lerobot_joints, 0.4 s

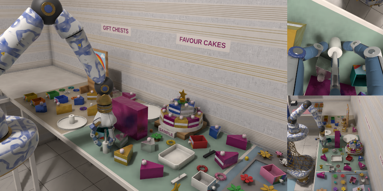R joints 6 40 -9 115 12 26 -115, 463 -92 825, 0 0 -100, -3 100 0, 34, tips 0 -24 147, 22 13 147, -22 12 147. Torso joints 556. Base. Camera 31 -906 1391, 57 74 -36, 80 -60 2
{"j1.pos": 5.6, "j2.pos": 39.9, "j3.pos": -8.7, "j4.pos": 115.0, "j5.pos": 12.5, "j6.pos": 26.3, "j7.pos": -115.0, "grip.pos": 24, "thumb_x.pos": 0.0, "thumb_y.pos": -24.4, "thumb_z.pos": 146.8, "index_x.pos": 22.1, "index_y.pos": 13.0, "index_z.pos": 146.7, "middle_x.pos": -21.8, "middle_y.pos": 12.5, "middle_z.pos": 146.7, "t1.pos": 555.9, "forward.pos": 0.0, "left.pos": 0.0, "turn_left.pos": 0.0}

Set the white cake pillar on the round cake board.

{"j1.pos": 5.7, "j2.pos": 40.2, "j3.pos": -8.5, "j4.pos": 115.0, "j5.pos": 12.6, "j6.pos": 25.8, "j7.pos": -115.1, "grip.pos": 7, "thumb_x.pos": 0.0, "thumb_y.pos": -13.4, "thumb_z.pos": 143.8, "index_x.pos": 9.5, "index_y.pos": 5.1, "index_z.pos": 142.7, "middle_x.pos": -9.3, "middle_y.pos": 5.0, "middle_z.pos": 142.5, "t1.pos": 555.9, "forward.pos": 0.0, "left.pos": 0.0, "turn_left.pos": 0.0}
